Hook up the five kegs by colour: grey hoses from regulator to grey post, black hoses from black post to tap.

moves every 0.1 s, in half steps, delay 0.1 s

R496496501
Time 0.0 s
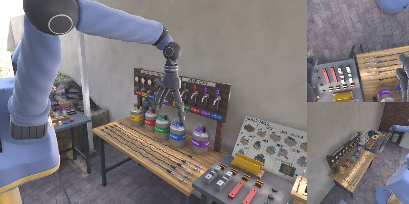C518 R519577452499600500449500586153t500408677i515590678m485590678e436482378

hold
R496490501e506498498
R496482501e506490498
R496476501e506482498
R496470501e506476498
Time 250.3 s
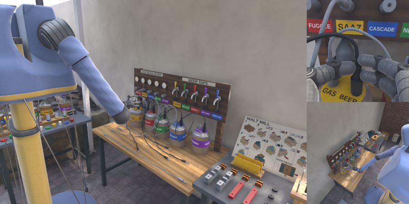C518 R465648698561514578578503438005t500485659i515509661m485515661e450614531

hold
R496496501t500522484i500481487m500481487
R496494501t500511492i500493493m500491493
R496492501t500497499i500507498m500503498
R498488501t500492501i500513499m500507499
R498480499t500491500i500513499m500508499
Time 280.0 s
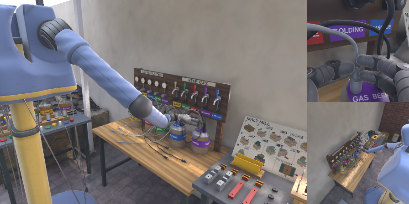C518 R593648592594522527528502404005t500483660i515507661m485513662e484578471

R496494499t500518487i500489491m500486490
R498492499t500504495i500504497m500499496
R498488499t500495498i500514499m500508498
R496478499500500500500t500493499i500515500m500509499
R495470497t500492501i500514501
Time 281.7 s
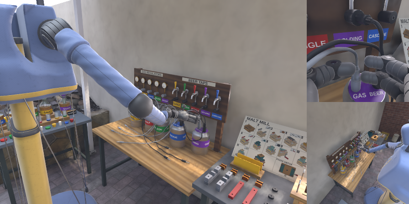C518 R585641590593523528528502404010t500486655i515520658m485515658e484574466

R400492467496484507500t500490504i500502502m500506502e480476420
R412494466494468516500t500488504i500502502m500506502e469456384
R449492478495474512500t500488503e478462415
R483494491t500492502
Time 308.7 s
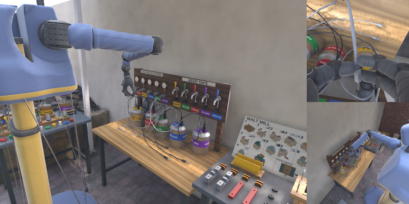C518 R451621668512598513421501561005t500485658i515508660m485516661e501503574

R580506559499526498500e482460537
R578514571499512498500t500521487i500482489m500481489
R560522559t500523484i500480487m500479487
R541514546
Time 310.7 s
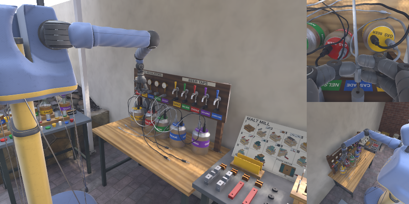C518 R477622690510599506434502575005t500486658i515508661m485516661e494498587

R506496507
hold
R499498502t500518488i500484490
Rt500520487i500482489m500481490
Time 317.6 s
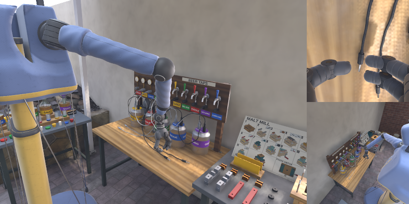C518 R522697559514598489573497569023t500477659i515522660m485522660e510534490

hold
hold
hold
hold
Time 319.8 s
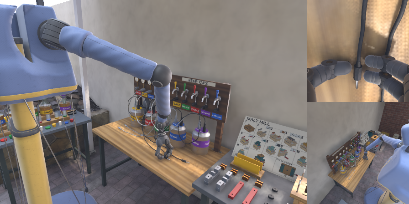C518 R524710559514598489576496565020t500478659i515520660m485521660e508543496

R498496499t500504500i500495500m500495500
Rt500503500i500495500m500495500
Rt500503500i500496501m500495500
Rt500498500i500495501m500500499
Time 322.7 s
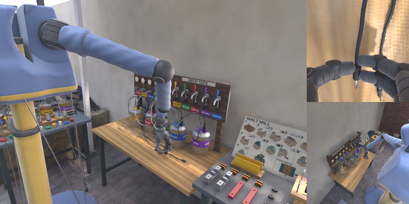C518 R523697558514598489575496566006t500484659i515509661m485514660e510534488

R502380501496460501500t500524483i500479486m500479488e507432462
R523394520497448503500e508436477
R535408533497442503500e507442489
R540412536496440501500e507446494
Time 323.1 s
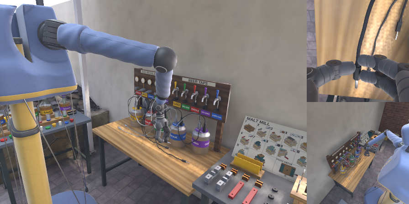C518 R523672557516598493555497583005t500484659i515509661m485514661e512519478

R538412537496442501500e505450496
R539412534498442499500e503448491
R539410534498442499500
R538412535498442501500
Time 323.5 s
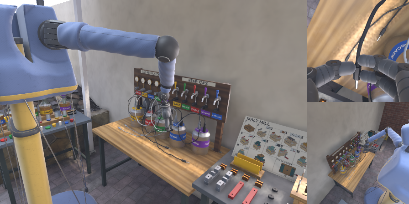C518 R532653565518598499513499599005t500484659i515509661m485514661e513506476

R538414537498442501500
R540412536498440499500e502452499
R541414538498442499500
R552420547498442499500
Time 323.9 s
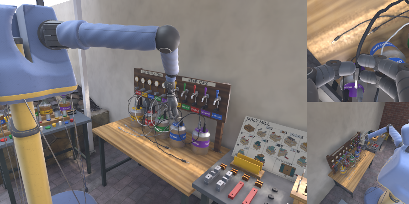C518 R542634573517598506468500595005t500484659i515509661m485514661e513496474

R563430558498446499500
R571456569498460499500e514480567
R575484576499474498500e516490589
R561506565e513510578
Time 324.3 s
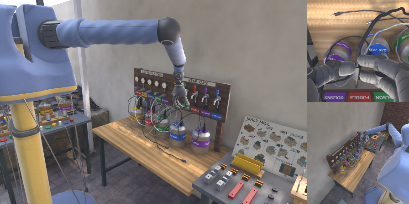C518 R556620586514598511434501575005t500484659i515509661m485514661e514488483

R544510549499498498500e509516564
R521506523
hold
R495496497t500523484i500480487m500480488
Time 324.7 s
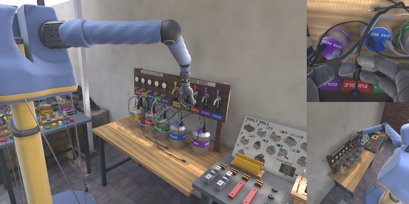C518 R567622597514598511430502572005t500484659i515509661m485514661e516489496

Rt500520487i500482489m500483490
Rt500518488i500484490m500484491
hold
R502496508
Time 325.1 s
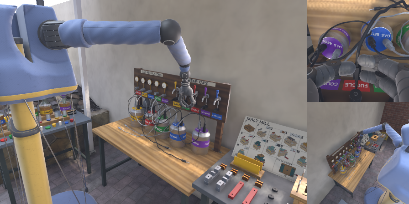C518 R567622596514598511431502572006t500484659i515509661m485514661e516489496

R512494513500498500500
R515494516
R510496514
R505496509
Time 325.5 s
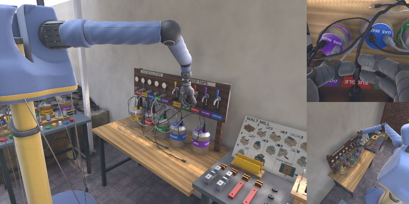C518 R569622599514598511430502571006t500484659i515509661m485514661e517490499

R504496507
R504496507
Rt500521486i500482488m500483490
Rt500523485i500480487m500481489
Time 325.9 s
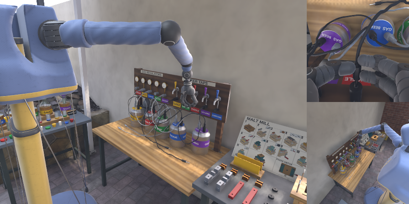C518 R571622601514598511430502571006t500484659i515509661m485514661e517490501

Rt500525483i500478486m500479488
hold
Rm500479487
R496496499t500525482i500478485
hold
R496496499
hold
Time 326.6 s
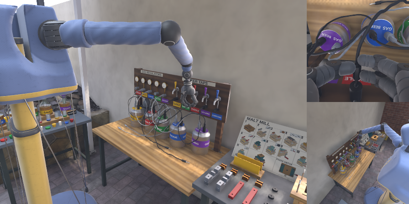C518 R571622601514598511430502572005t500484660i515509662m485514661e517490501

hold
R502496506
R508496512
R511496516t500524483i500479486m500480488
R515496521
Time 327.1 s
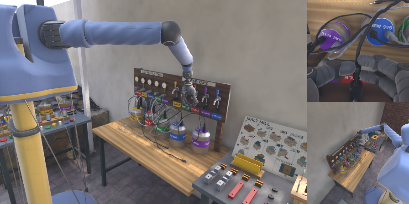C518 R572622602514598511430502572005t500484660i515509662m485514661e517490503

R517496522t500525482i500478485m500478487
R520494525
R520496525
R515496521
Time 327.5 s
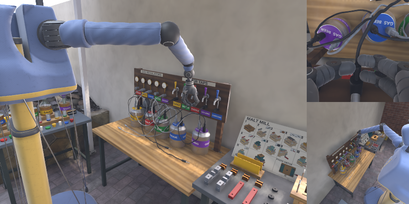C518 R575622605514598511430502571005t500484660i515509662m485514661e517491507

R511498516
R508498514
R502498508
R497498503
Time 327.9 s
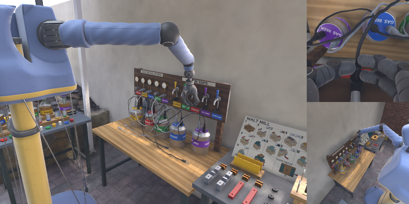C518 R576622605514598511430502572005t500484660i515509661m485514661e517491508

R497498503
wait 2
R497498505t500523484i500481487m500481488
Rt500512491i500493493m500491493
Rt500498498i500508498m500503498
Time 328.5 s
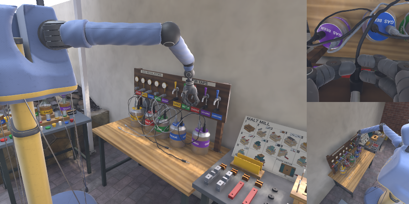C518 R575622605514598511430502571005t500484660i515508661m485514661e517491507

Rt500493499i500513499m500507499
Rt500492501i500513500m500508500
Rt500492501
Rt500497500i500503500m500503500
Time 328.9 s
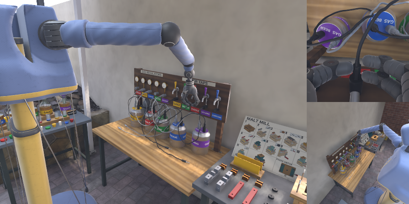C518 R576622605514598511430502571018t500479658i515519660m485519660e517491507

Rt500500499
Rt500502500i500499500
Rm500499500
hold
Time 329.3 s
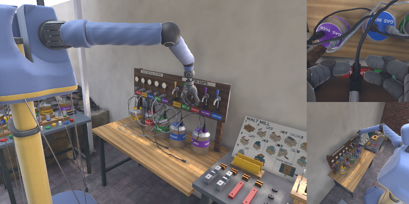C518 R575622605514598511430502571024t500477658i515522660m485522660e517491507

hold
R475480478e499488482
R453466454e497480440
R438462427500508500500e493482414
R433466409501518502500e488484405
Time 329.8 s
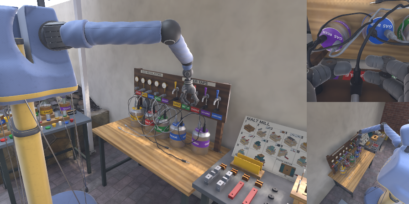C518 R571619600514598511430502571022t500477659i515522660m485521660e517488499

R435482394501528502500
R444492391501538504500
R448512390501544504500
R451528394501546502500e477522417
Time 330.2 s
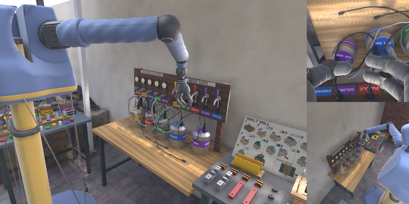C518 R558614578516598509447501585022t500477659i515522660m485521660e513486475

R454550401501548502500e480528433
R460568414501548504500e483532451
R465590425501548502500
R471600440502546499500
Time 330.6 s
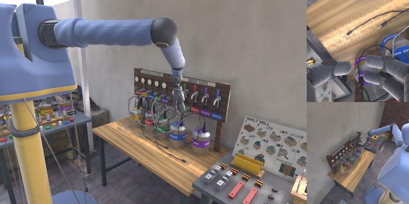C518 R548625556517598504480499598022t500477659i515522660m485521660e508492459

R475604451502544499500
R478610454502542501500e501550510
R479612458502542499500e503550516
R480612460502542499500e503552516
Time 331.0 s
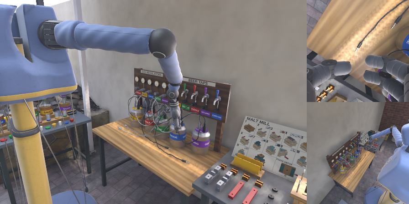C518 R543649544517599499515498599022t500477659i515522660m485521660e507503457

R485612465504540499500e503558522
R497614476501538498500
R518608503501530498500
R535602527502522499500e511570578
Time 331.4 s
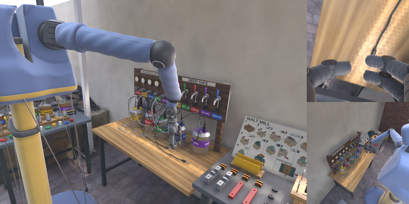C518 R541676536517598494545498589022t500477659i515522660m485521660e508515464

R546580541502512499500e511560584
R548556550501504498500e507552579
R544538547e504544570
R532528538e503534560
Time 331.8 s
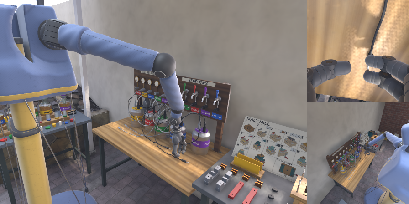C518 R551695544516598493555497584022t500477659i515522660m485521660e510528481

R519512521
R504500507
hold
hold
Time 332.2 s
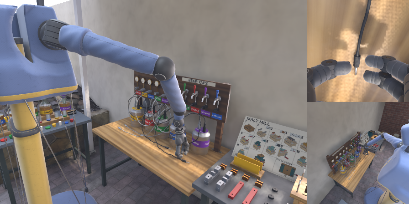C518 R556700549516598493555497584022t500477659i515522660m485521660e511532488

hold
hold
R498496501
R500496500
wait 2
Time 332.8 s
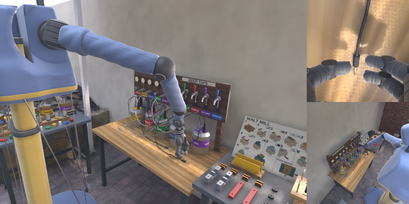C518 R556699549517598493555496584022t500477659i515522660m485521660e511532489

R497520497500504500500
R498544494500506500500
R499548496
R498536501
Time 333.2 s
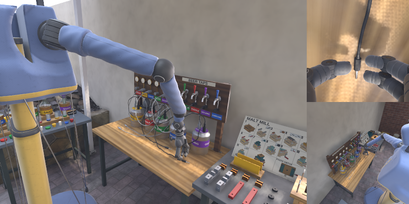C518 R556705549516598493557497582022t500477659i515522660m485521660e510536490

R498518499
hold
hold
R496498499
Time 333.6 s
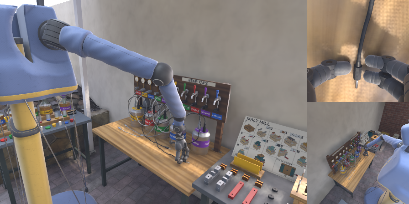C518 R557710549516598493557497582022t500477659i515522660m485521660e509540492

R496498501500502500500
R498498501
Rt500504500i500495500m500495500
R498496499
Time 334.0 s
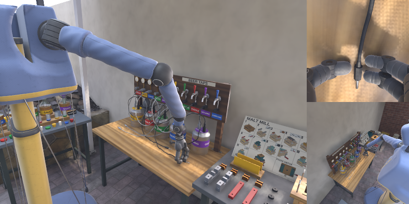C518 R556710549516598493557496582022t500477659i515521660m485521660e509540492

Rt500504500
Rt500504500i500495500m500495500
R498496501i500495500m500495500
Rt500504500m500495500
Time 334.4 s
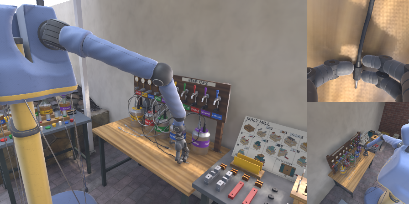C518 R556710548516598493557496582013t500482659i515516660m485516660e509540492

Rt500498500i500495501m500501500
Ri500495500
Ri500495500
Ri500494499
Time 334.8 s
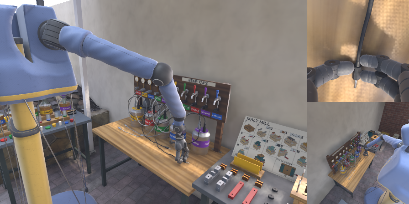C518 R556710549516598493557496582010t500481659i515512661m485515660e509540492

Rt500506497i500497498m500496498
Rt500515492i500491494m500489494
Rt500523486i500485490m500482490
Rt500523485i500482488m500481489
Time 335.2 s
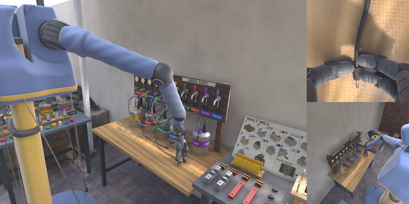C518 R556710549516598493558497582007t500483658i515509660m485515660e509540492

Rt500523485i500481488
Rm500480489
R498498501
Rt500523484
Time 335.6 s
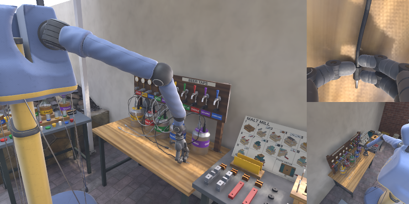C518 R556710549516598493558497582006t500484658i515509660m485515660e509540492

hold
hold
R496462499e507478494
R489426493e509454468
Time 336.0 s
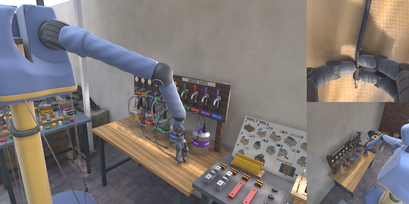C518 R556710549516598493557496582006t500484658i515509660m485515660e509540492

R468408470e505442434
R442408444500498500500i500480488m500479488e498440409
R436406434500492500500e491436400
R448400438499484502500e485436402
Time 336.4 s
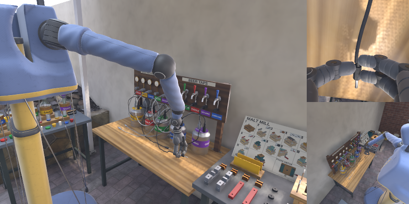C518 R550693542517598493557496582006t500484659i515510660m485515661e510527477

R483388463497466503500e487432422
R518380490496452501500e490434445
R541374511496444501500e492434461
R551378518496440501500e494442473
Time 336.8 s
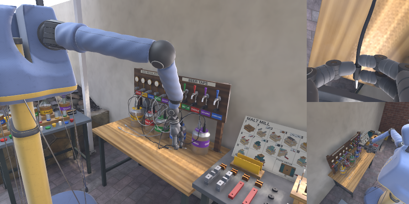C518 R546669534518598497536497593006t500484659i515509661m485514661e507511458

R556378519496440501500e494450479
R556376519496442501500e495450483
R554380519496442501500e497456490
R556386521496440499500e500460500
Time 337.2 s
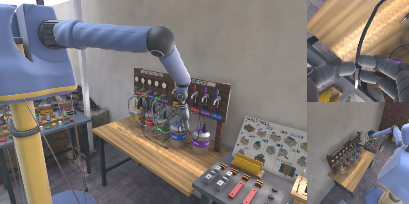C518 R558643538518598503491499600006t500484659i515509661m485514661e505498451

R563392523498440499500e502456508
R571406527498442499500
R586442537498448499500
R597478552498458499500
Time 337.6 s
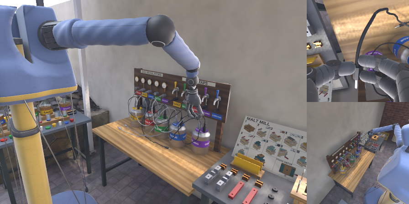C518 R573620543516598509447500585006t500484659i515509661m485514661e505489452

R597504565498472499500e541502615
R584518571499486496500e538514620
R565520564e528522608
R542516548
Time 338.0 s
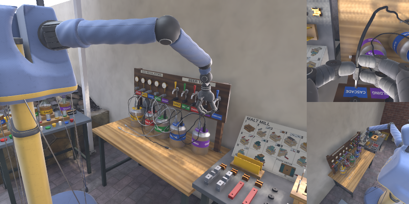C518 R594620556513598512429501570006t500484659i515509661m485514661e513488474

R518508524
hold
R497498497
hold
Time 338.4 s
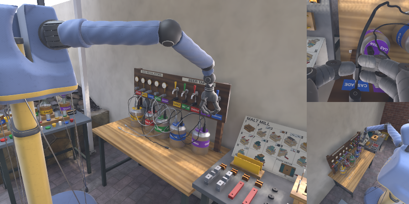C518 R600622563514598512429502571006t500484659i515509661m485514661e515490484

hold
R508496512
R516494520498502501500
R514496519
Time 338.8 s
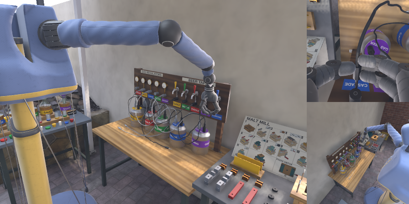C518 R601622564514598512429502571006t500484659i515509661m485514661e515491485

R508496512
R504496505500500500500
R502494506
R499496504
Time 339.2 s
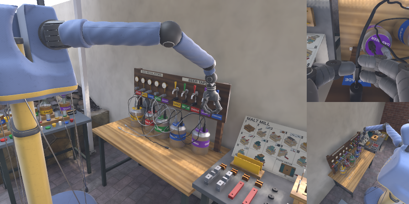C518 R605622567514598511430502571006t500484659i515509661m485514661e516491491

R499496502
hold
hold
hold
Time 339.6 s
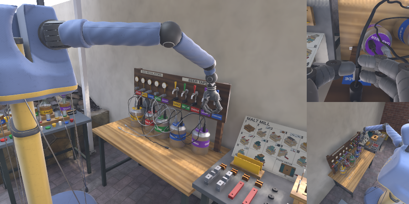C518 R605622567514598511430502571006t500484659i515509661m485514661e516492492

hold
R496496499
hold
R496496499
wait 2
R502496506
R508496512
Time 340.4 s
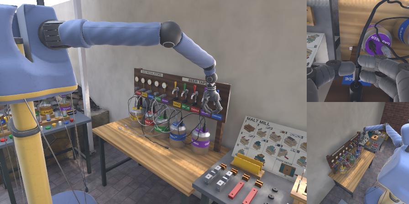C518 R605622567514598511430502571006t500484659i515509661m485514661e516492491

R511496516
R514494519
R517494522
R518494524
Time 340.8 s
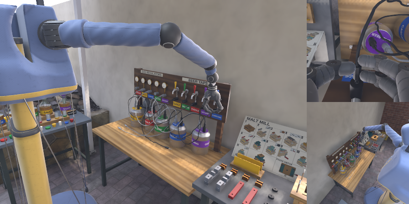C518 R608622570513599511430502571006t500484659i515509661m485515661e517493496

R517496522
R513496517
hold
hold
